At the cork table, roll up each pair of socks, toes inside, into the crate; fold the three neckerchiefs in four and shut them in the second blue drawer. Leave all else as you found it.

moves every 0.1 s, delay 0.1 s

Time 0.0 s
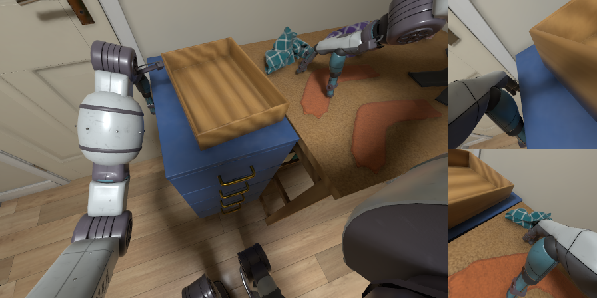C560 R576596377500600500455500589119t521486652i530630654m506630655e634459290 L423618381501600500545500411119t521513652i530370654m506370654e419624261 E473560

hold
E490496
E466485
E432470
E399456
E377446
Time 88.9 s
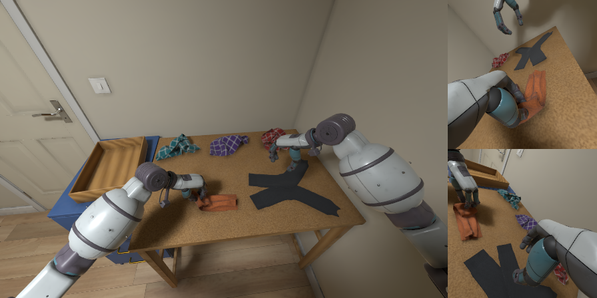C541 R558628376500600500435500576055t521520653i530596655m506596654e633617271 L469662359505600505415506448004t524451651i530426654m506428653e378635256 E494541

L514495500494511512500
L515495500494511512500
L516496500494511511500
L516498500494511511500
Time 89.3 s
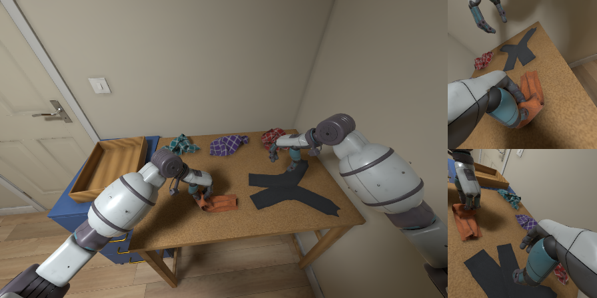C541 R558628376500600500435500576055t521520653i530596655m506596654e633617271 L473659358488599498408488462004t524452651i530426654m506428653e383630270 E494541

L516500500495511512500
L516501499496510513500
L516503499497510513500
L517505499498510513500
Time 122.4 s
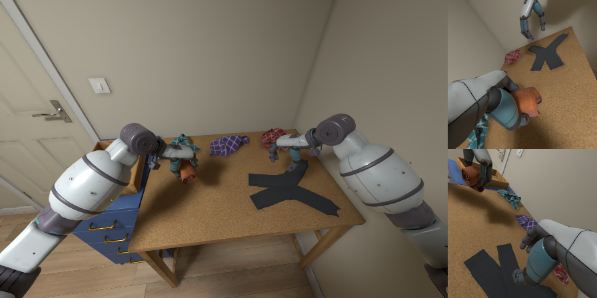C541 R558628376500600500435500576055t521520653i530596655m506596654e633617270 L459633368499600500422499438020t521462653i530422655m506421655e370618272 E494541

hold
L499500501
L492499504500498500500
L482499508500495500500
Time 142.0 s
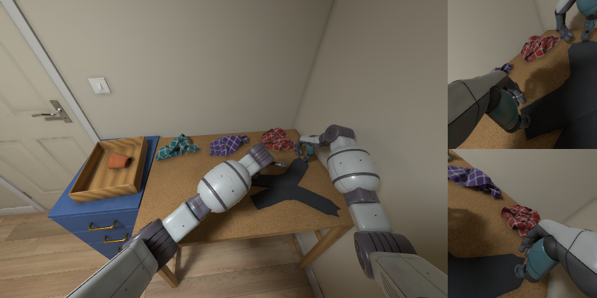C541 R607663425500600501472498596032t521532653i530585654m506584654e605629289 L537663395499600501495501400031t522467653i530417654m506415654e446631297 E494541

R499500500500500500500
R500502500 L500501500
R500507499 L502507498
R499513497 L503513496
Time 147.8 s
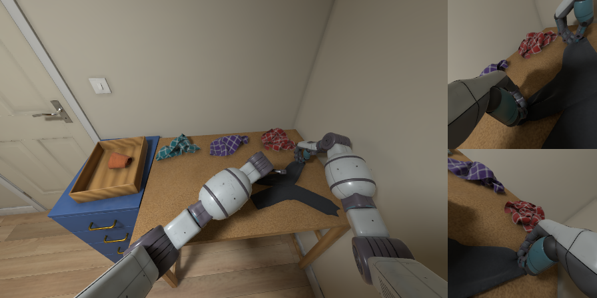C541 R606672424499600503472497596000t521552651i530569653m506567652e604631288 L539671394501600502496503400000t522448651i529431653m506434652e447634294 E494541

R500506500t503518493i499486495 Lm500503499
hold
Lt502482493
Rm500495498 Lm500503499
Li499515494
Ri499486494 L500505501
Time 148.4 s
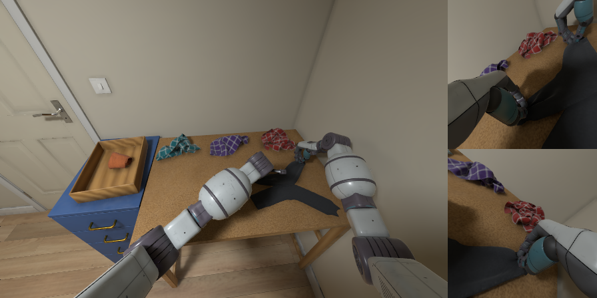C541 R607671424499600503472497596000t521552651i530569654m506566652e604631288 L539670394501600503496503400000t522448651i530431654m506434652e447634294 E494541

R500500498 L501500500t502481492
R500492496498499499500 L502492498499499501500
R500480493i500485494 L503481496499498501500m500504499
R500469491498500500500 L504471494499497500500e501490510
R500466487498500500500 L503468491498497500500e494483517
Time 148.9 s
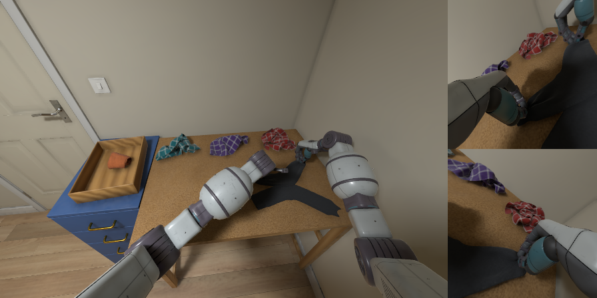C541 R606668421500600501472499596000t521552651i529569654m506566652e605631286 L539667392500600502497502400000t521448651i529430654m506434652e447634294 E494541

R499466486 L502467490498497501500e495483517
R500465485499500499500 L502466489i500516494e499489512
R501463483499501500500 L502464488499498500500e502493508
R500462482499502500500 L501462486499498500500
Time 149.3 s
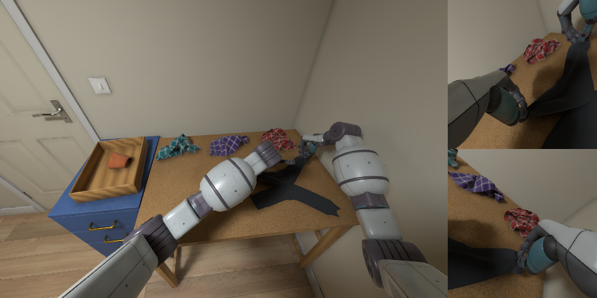C541 R606653416501600500472500596000t521552651i529569654m506566652e609630284 L540653388500600500501500400000t521448651i529430654m506435652e446629300 E494541

R499462481 L500461486499497500500
R498470483499501500500 L499469488
R498479487499501501500 L498479492499498501500
R494489491499502501500 L495488497
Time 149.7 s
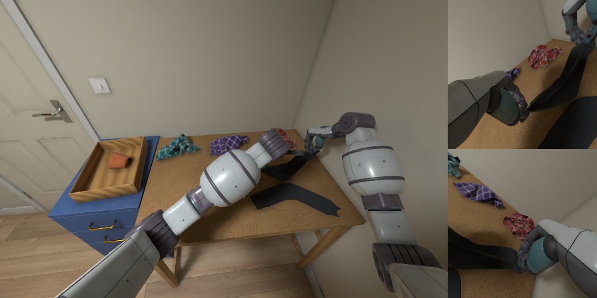C541 R606638409501600500474500596000t521552651i529569654m506566652e613628282 L540638383500600500504500400000t521448651i529431654m506435652e447626302 E494541

R490494494499503500500 L490494500500500500500
R483497494499503500500 L482497502500501500500
R477497494500503500500 L475498502e478500499
R471497494500503500500 L469497504500501500500
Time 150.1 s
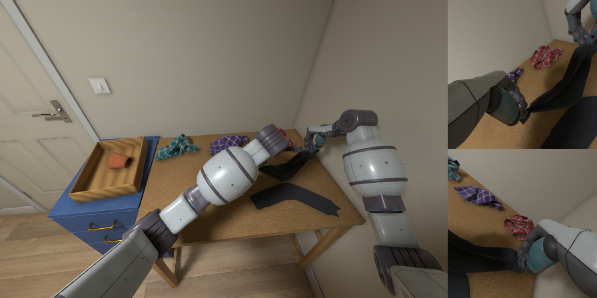C541 R602635406500600499477501597000t521552651i529569654m506566652e613629280 L536635382500600500504500400000t521448651i529431654m506435652e444626302 E494541

R467498494500503500500 L464498505
R464499494499503500500e482511502 L460499505499501500500
R461500494499503500500 L457499506499501500500
R459499494500503500500 L455499507e454491500
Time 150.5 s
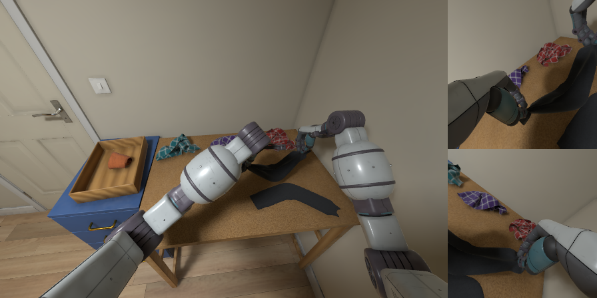C541 R589634403500600499481501598000t521552651i529569654m506566652e608633280 L522634384500600500503500400000t521448651i529431654m506435652e433627301 E494541

R458499494500503500500 L453500507500501500500e449485501
R458500493500503500500 L453499507e453488496
R458500493499502500500 L455499506499501500500
R460501493499503500500 L457500506499501500500
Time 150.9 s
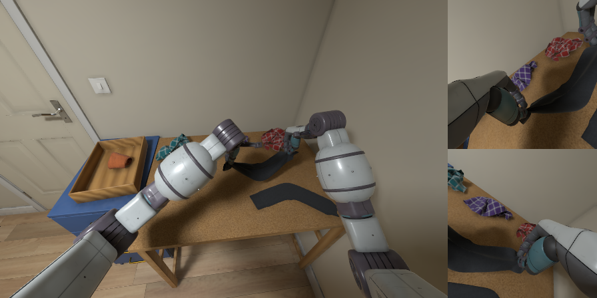C541 R572633401500600499486501599000t521552651i529569654m506566652e600637281 L504633387500600500502500400000t521448651i529431654m506435652e415623300 E494541

R463500494500503500500 L460501506
R464501494500503500500 L462501506500502500500
R465501494500504500500 L463500506500502500500
R465501494500504500500 L463501505500502500500e477500487
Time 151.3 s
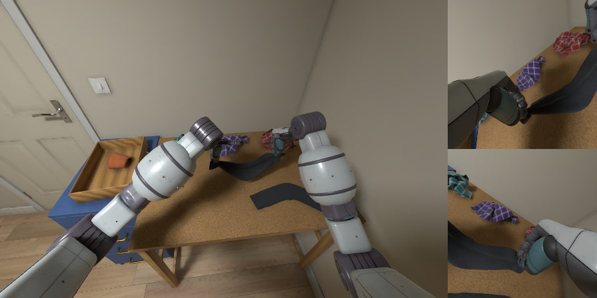C541 R557633398500600499490501599000t521552651i529569654m506566652e592640283 L487633390500600499500499400000t521448651i529431654m506435652e403622296 E494541

R465502494500504500500 L464503505500502500500e479501486
R465503494500504500500 L465504505500502500500
R465503494500504500500 L464502507500502500500
R465504494500504500500 L464504506500502500500
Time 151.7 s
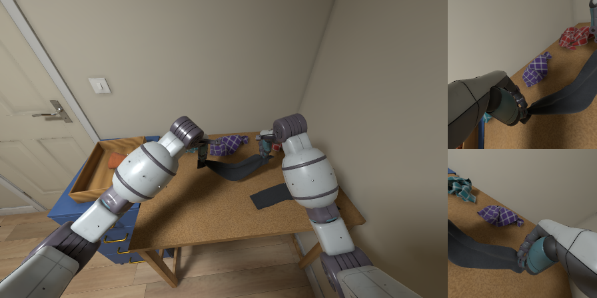C541 R542634396500600499496501600000t521552651i529569654m506566652e583643284 L472634392500600500497500400000t521447651i529431654m506435652e394622291 E494541

R465505494500504500500 L464504506500502500500
R465505494500504499500 L464505506500502500500
R465505494500504499500 L464505507500502500500
R464505494500504500500 L465505507500502500500
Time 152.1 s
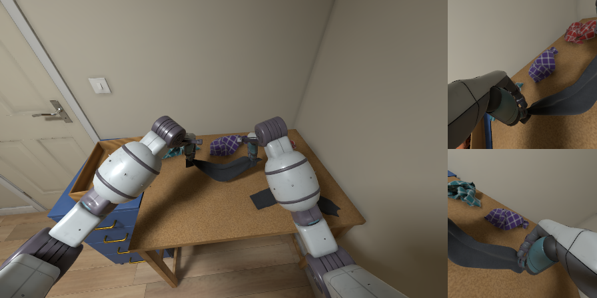C541 R528636393500600499502501600000t521552651i529569654m506566652e574645285 L458635395500600499494499400000t521447651i529431654m506435652e385620286 E494541

R464506494500504500500e489499506 L465506506500502500500
R470505495500504500500e498496508 L470505506
R479505496499503500500e497497505 L477504504500501500500
R488503497e494500501 L488502502500501500500
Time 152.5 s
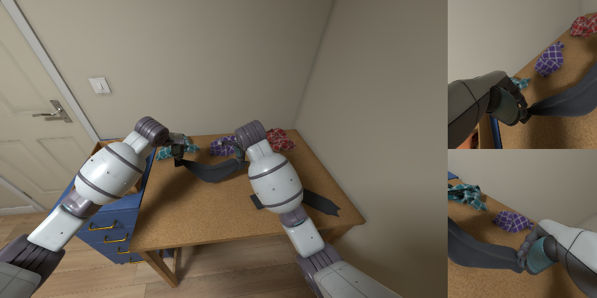C541 R514637391501600499508500600000t521552651i529569654m506566652e569645287 L444637397500600500491500400000t521447651i529431654m506435652e378618282 E494541

R495501499
L500501500
hold
R500499500
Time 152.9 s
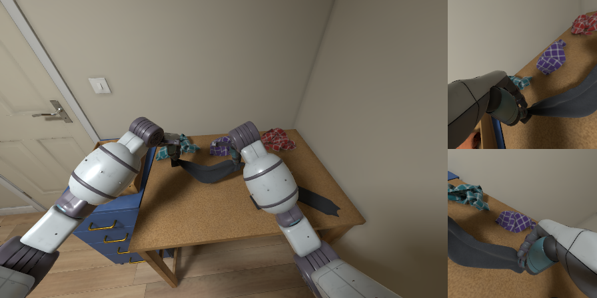C541 R511638390500600499509501600000t521552651i529569654m506566652e567645287 L441638398500600499490499400000t521447651i529431654m506435652e376617281 E494541

hold
hold
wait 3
R500505497504501500500 L500505496503500500500
R500510492507501499500 L500510492506500499500
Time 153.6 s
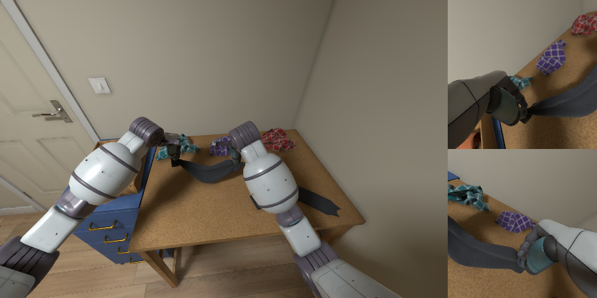C541 R511638390500600499509501600000t521552651i529569654m506566652e567645287 L441638398500600500490500400000t521447651i529431654m506435652e376617281 E494541

R499515485510501499500 L499515486510500499500
R498514482513501499500 L499514483512500499500
R499514479514500499500 L499514479513500499500
R499512478514500499500 L500512477514501499500
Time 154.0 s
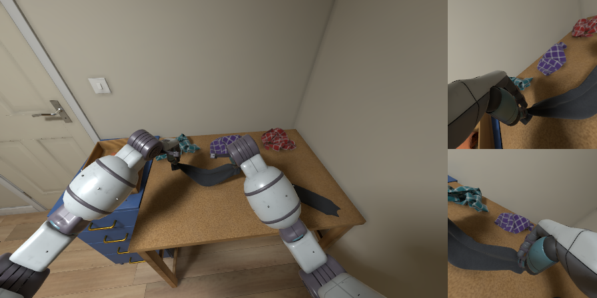C541 R510643386501599512510488599000t521552651i529569654m506566652e570650277 L440643394501599512491512401000t521447651i529431654m506435652e373622270 E494541

R499509477514500499500 L498509476514501499500e485510457
R498509475513500498500 L498509475513500498500
R499509475513500498500 L498508475513500498500
R498509475513500499500e517506460 L499509474514500499500
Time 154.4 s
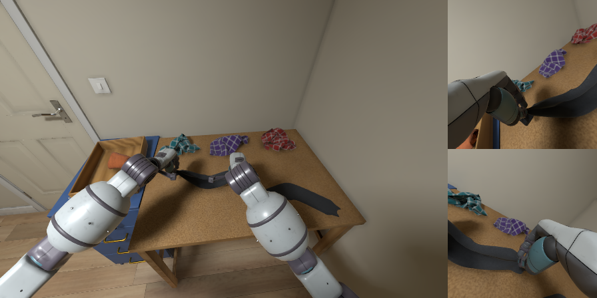C541 R510647378503595531510469595000t521552651i529569654m506566652e577655260 L440647385503595530491530405000t521447651i529431654m506435652e367626253 E494541

R499511476514500499500 L498510475514500499500
R499512477514500498500t503519492 L499512476513500499500
R499514477513500498500 L498513478513500499500
R499514478513500499500 L499514479513501499500
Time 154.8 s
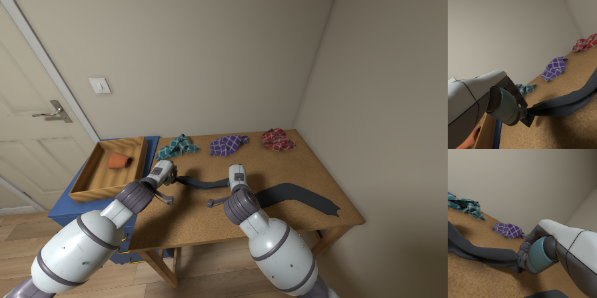C541 R509650369505588548509452587000t521552651i529569654m506566652e582657244 L439650376504588547492548412000t521447651i529431654m506435653e366632235 E494541

R499515479513500499500 L498515479513500498500
R499516480513500499500e508499464 L498515480513500498500
R499514484511500499500 L499514483511500499500
R500510489508500499500 L499511489508500500500
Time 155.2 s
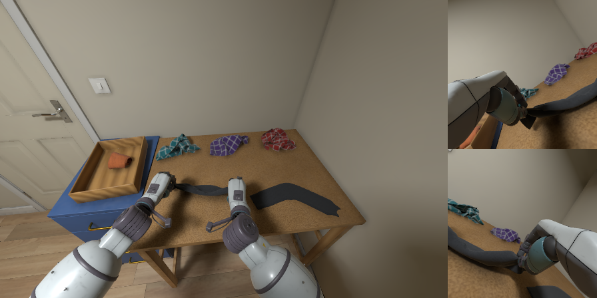C541 R509655361506578563508437577000t521553651i529569654m506566652e586658228 L438655368507578562493563422000t521447651i529431654m506435653e373639215 E494541

R499506495 L499506495
L499503499
hold
hold
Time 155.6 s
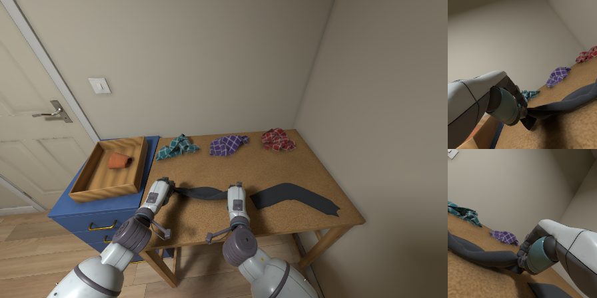C541 R509657358506573568508431572000t521553651i529569654m506566652e587657223 L438657366507573568493568427000t521447651i529431654m506435653e379643207 E494541

hold
hold
hold
R501501497501500500500 L499501498501500500500
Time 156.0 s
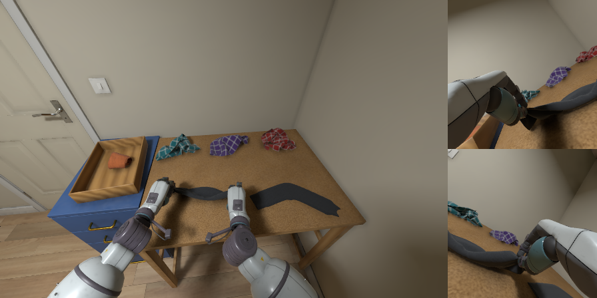C541 R509658358506573568508432573000t521553651i529569654m506566652e587657223 L438658366507573568493568427000t521447651i529431654m506435653e379643207 E494541

R502502494 L498503494
R503504490501500500500 L497504491502500500500
R503504488502500499500 L496503489503500500500
R503505487502500499500 L496505489
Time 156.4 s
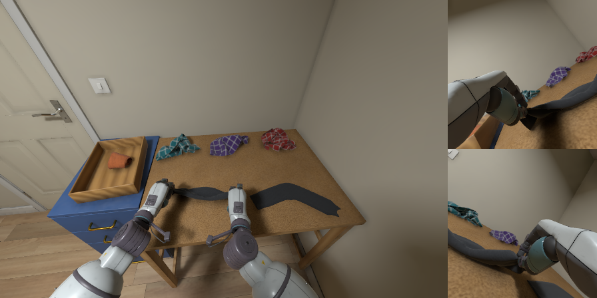C541 R509658356506572569508431572000t521553651i529569654m506566652e587657220 L437658364507572569493569428000t521447651i529431654m506435653e381644203 E494541

R503505488502500499500 L495505489502499500500e508502483
R502504491502500500500 L496504492502499500500
R501503493 L497503494502500500500
R501502496
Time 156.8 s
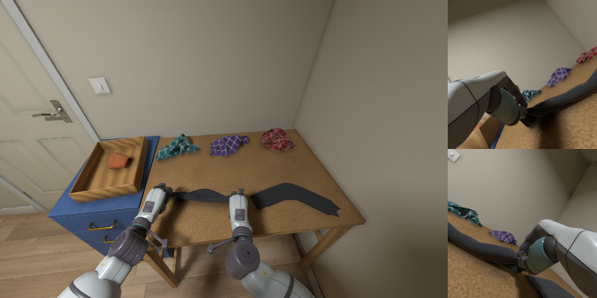C541 R510660351507570571507429570000t521553651i529569654m506566652e589656215 L435660359506570571493571430000t521447651i529431654m506435653e384645197 E494541

L500501499
hold
hold
hold
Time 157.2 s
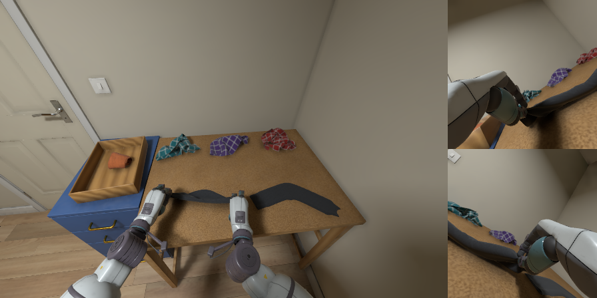C541 R511661350507570571507428570000t521553651i529569654m506566652e590656214 L435661359507569572493572431000t521447651i529431654m506435653e385645195 E494541

hold
L498500499
R501501499 L496501499
R501503498 L494502498
R501504497 L493503498
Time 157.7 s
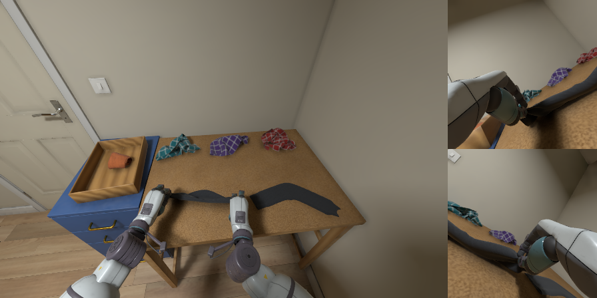C541 R511661350507570571507429570000t521553651i529569654m506566652e590656213 L434661358507569572493572431000t521447651i529431654m506435653e385645195 E494541

R501503497 L493503497499500499500
R501503497 L493503497
R501503497 L494503498
L496503498
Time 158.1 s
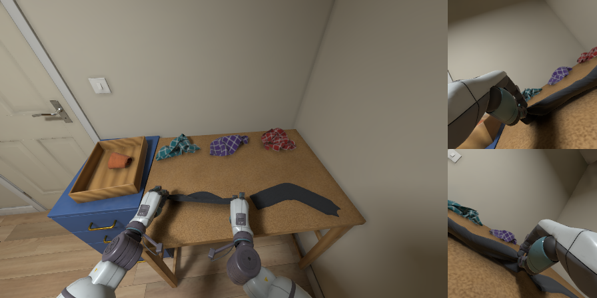C541 R511662349507570571507428570000t521553651i529569654m506566652e590655212 L431662357507570571494571430000t521447651i529431654m506435653e383643194 E494541

L498501499
hold
hold
hold
R499502498e503499501 L500502499
